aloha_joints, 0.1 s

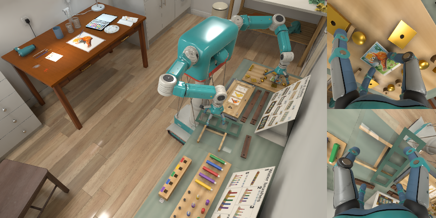R joints 66 93 -68 123 95 -79 -45, 362 -393 161, 0 -1 -100, -1 100 -1, 118, tips 0 -66 123, 67 0 123, 0 66 123, -66 0 123. L joints 69 67 -86 98 -94 67 -39, 457 339 31, 0 0 -100, 8 -100 0, 42, tips 0 26 122, 88 0 115, 0 -30 122, -88 0 115. Torso joints 464. Base. Camera 739 -1179 1246, -46 44 -77, 72 69 -4
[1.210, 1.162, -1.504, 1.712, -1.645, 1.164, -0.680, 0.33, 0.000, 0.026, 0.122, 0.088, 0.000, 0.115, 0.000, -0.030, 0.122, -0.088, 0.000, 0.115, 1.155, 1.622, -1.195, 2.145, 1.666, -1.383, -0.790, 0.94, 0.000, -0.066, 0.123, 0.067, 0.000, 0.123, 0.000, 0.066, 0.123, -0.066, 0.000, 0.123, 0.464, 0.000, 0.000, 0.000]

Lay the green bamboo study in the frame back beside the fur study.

[1.208, 1.160, -1.506, 1.711, -1.646, 1.163, -0.679, 0.22, 0.000, 0.024, 0.121, 0.082, 0.000, 0.118, 0.000, -0.023, 0.121, -0.083, 0.000, 0.118, 1.156, 1.621, -1.194, 2.144, 1.666, -1.384, -0.790, 0.94, 0.000, -0.066, 0.124, 0.066, 0.000, 0.123, 0.000, 0.066, 0.123, -0.066, 0.000, 0.123, 0.464, 0.000, 0.000, 0.000]
